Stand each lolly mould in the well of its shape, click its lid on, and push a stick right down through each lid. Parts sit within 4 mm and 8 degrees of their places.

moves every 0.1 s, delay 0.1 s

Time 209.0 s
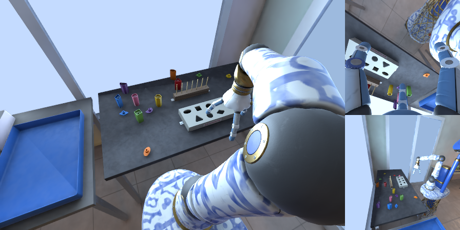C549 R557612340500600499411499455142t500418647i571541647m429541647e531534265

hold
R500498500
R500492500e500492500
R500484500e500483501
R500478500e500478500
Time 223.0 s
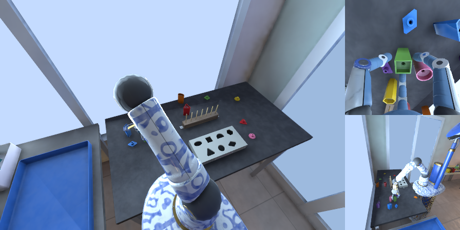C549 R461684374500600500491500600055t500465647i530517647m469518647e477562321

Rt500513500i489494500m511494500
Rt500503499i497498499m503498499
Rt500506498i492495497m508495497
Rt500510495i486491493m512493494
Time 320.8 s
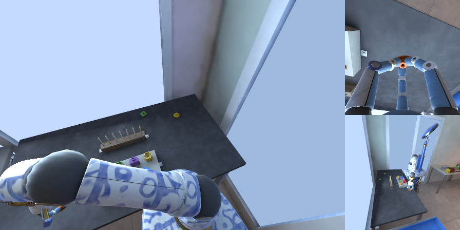C549 R388679286499600500400499493011t500487646i512507646m488506645e453568275

R539481542500524498500
R539483542500523498500
R539485543501521499500
R537490541500517499500
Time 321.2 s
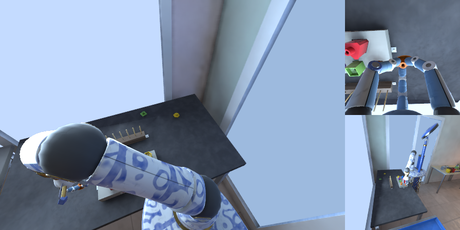C549 R405671305500600501404499528011t500487646i512507646m488507645e464556281

R533495537500513499500
R525500529500508499500
R517504518e502499505
R508504509
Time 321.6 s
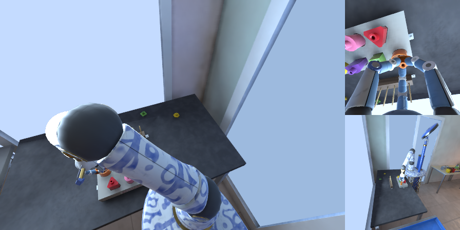C549 R416670317500600500408500540011t500487646i512507646m488507645e468553286

hold
hold
hold
R501505500499499499500
R501510500498498499500
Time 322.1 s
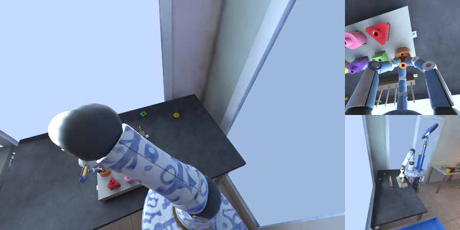C549 R417671318501600500408501540011t500487646i512507646m488507645e467554287

R500511501
R500511501499499500500
R501510500
R500510500
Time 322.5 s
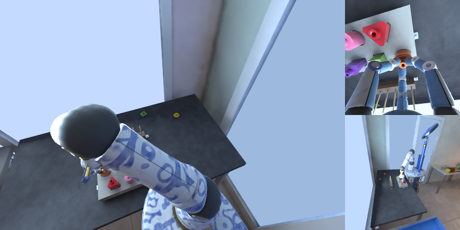C549 R418676318502600498407502538011t500487646i512507646m488507645e465556289

R500511500
R500514500
R500514500
R500514500
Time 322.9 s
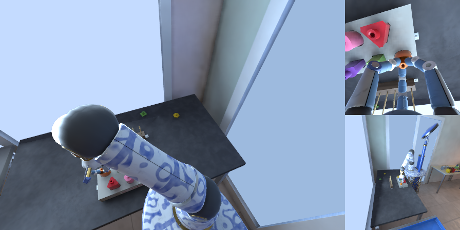C549 R417677318501600498407502538011t500487645i512507645m488507645e464557290

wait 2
R500506500t500505498i493495497m507496497
R500500500t500499500i499500500m501500500
R500499500i501501500m499500500
R500499500t500499500i501501500m499501500
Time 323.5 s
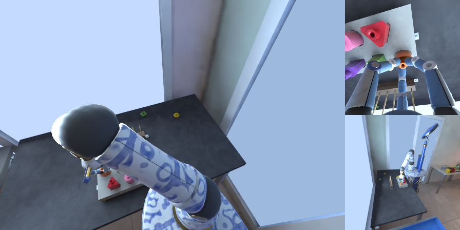C549 R418676318501600498407502538013t500486646i513508646m487507645e465556289

Rt500499500i501501500m499501500
R500498500t500498500i502501500m498501500
R500487500t500493500i505503500m494504500
R501476504m495503501
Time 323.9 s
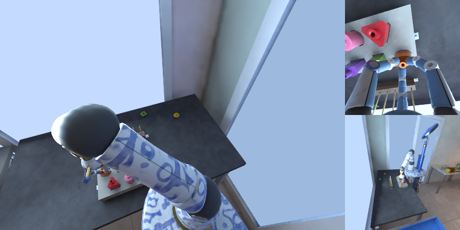C549 R418676318502600498407502538018t500484646i515509646m485508645e465556289

R507474522501501500500t500495501i504502501m496503501
R513477543501502500500i503501501
R515482554501502501500m498501501
R517488556502503501500t500499500
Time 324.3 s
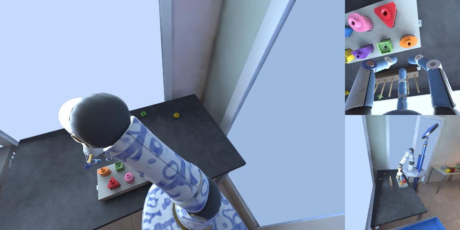C549 R422664334500600499408501540029t500477647i520511647m481511646e472552294

R517492557502503500500
R517495559502503500500
R517497559503504501500
R517499558503504502500e500512525
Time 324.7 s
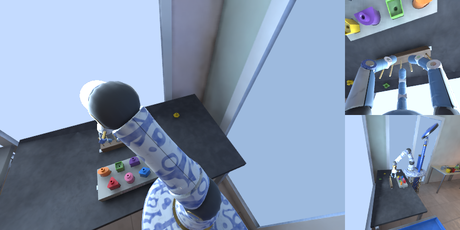C549 R430662359500600502410499544031t500476646i520511647m480512647e473555305

R518501558503504501500
R517504558503504501500
R517507558503504501500
R517510558502504501500
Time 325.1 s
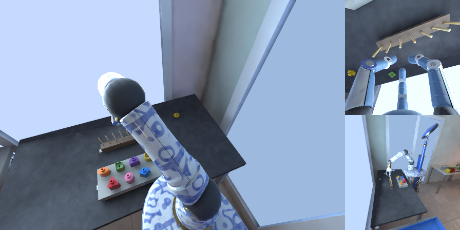C549 R438663385499600505413497550031t500476646i520511647m480512647e473563319

R517513557502503502500
R516517555503503502500
R516522554503503501500
R514527551503503501500
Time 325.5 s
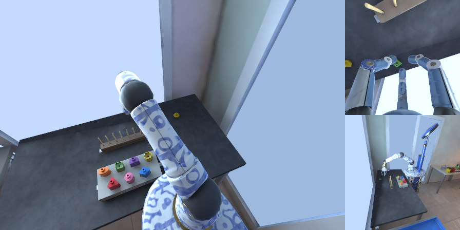C549 R445670410498600507416494553031t500476646i520511647m480512647e476579335

R512533544
R510535535502502501500
R506531524
R502523513
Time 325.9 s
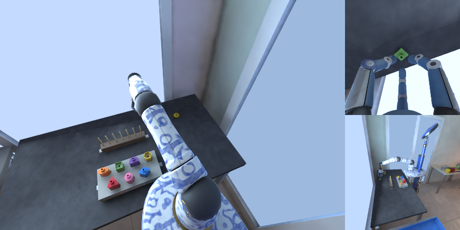C549 R450684425498600509417493555031t500476646i520511647m480512647e480600346

R500512505501500501500
R500504501
hold
hold
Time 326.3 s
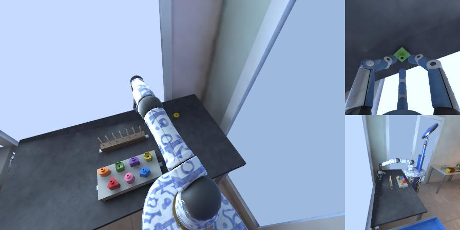C549 R450688427497600509417492555031t500476646i520511647m480512647e481603348

hold
hold
R500508502
R500517504
R501519503
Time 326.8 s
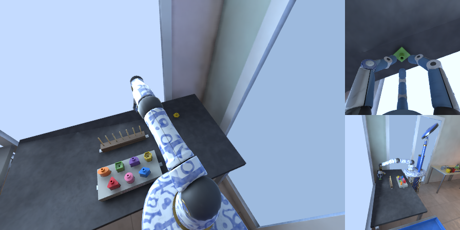C549 R450690427497599509417492555031t500476646i520511647m480512647e481607349

R500515501
R500508500
R500503500
hold
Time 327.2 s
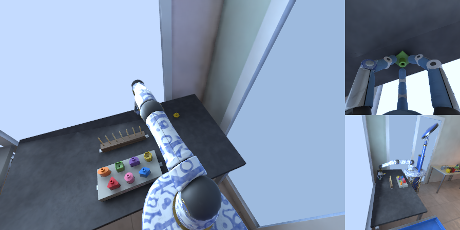C549 R450696428497599510417492555031t500476646i520511647m480512647e481610349

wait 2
Rt500502500i497499500m503499500
Rt500508500i493496500m508496500
Rt500511500i490494500m510494500
Rt500501500i497499499m503498499
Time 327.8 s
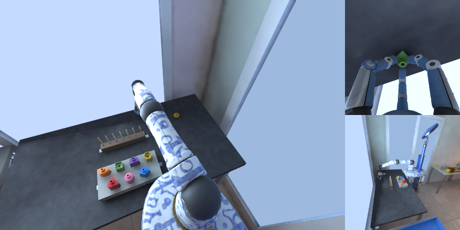C549 R450696428497599510417492555021t500481647i516509647m484509647e481610349

Rt500505498i492495496m508495496
Rt500510495i487492492m513492492
R500498500500501500500t500513494i484491491m516491491
R500487499
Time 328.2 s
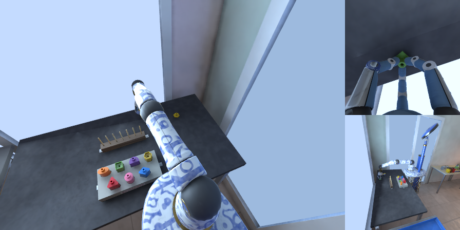C549 R450695428497599510417492555011t500485646i512506645m489506646e481610349

R499474497500501500500
R498461488500502500500
R498454479499503500500
R496453467499504500500e490442472
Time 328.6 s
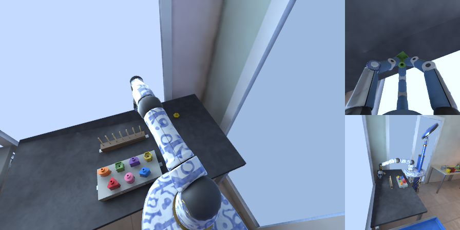C549 R450683424497599510419491558011t500485646i511506645m489506645e480593344

R494458458499504499500
R493465451498505499500
R493471447498505499500
R493476444498506499500
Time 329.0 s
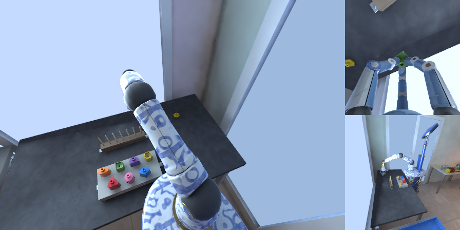C549 R447665406497600509423492563011t500485646i511506645m489506645e476569328

R492481442498506499500
R491486442498506499500
R491490442498506499500
R491493441498506499500
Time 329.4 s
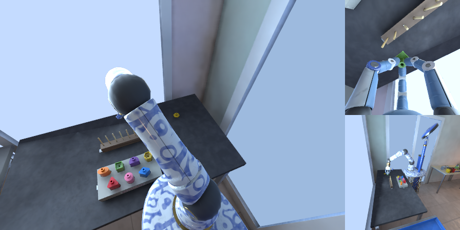C549 R443658381498600508429493570011t500485646i511506645m489506645e477555310

R491497440498506499500
R492501441499505499500e502484465
R491504440499505500500e502487466
R491509441498505500500t500512494i487491492
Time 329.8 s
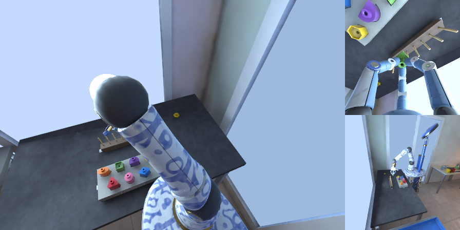C549 R440657358499600508435494575011t500485646i511506645m489506645e478548298

R492514444498504499500
R493520450499503499500
R494524457499503500500
R496523470
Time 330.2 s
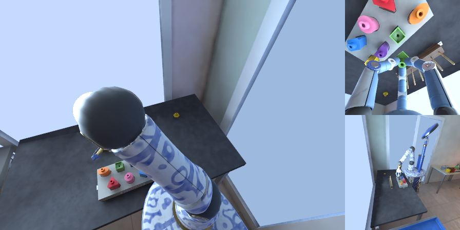C549 R436665331500600507440495580011t500485646i511506645m489506645e477546285

R497518482
R499510492
hold
R500499501500500500500
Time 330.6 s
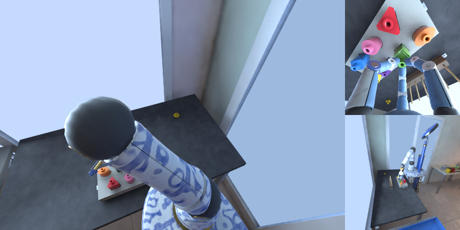C549 R435671324500600506441495580011t500485646i511506645m489506645e475548284

R500499501
R500500500
R500503501498498498500
R499506503497497497500
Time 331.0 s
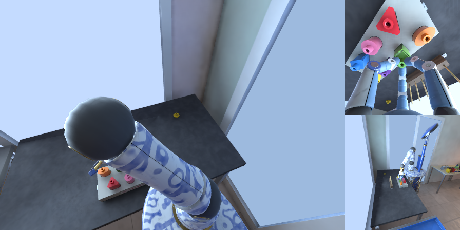C549 R434671324500600506440496580011t500485646i511506645m489506645e474548285

R499509503497497498500
R500511502498498499500
R500511501499499499500
R500511501
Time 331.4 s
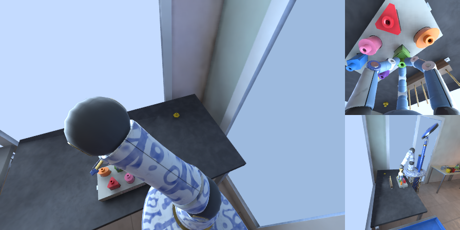C549 R434676325503600502438501578011t500485646i511506645m489506645e470551288

R500512500
R500514500
R500514501i486492492
R500514501
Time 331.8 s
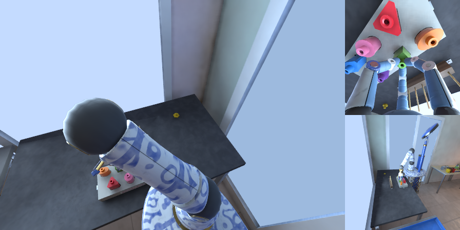C549 R434677326503600502437501578010t500485645i511506645m489506645e469552289

hold
hold
R500507501t500506498i493496497m507496497
R500500501t500500501i499500500m501500500
R500499500t500499500i501500500m499501500
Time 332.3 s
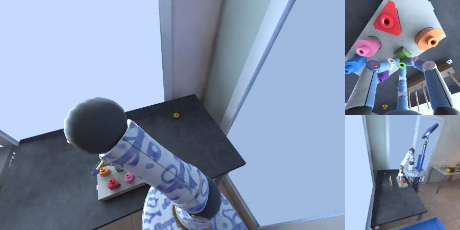C549 R434677325504600501437501578012t500484646i512506645m489506645e470552288

R500500500t500499499i501501500m499501500
Rt500499499i501501500m499501500
R500498500t500498500i502501500m498501500
R501487501t500494500i506503500m494504500
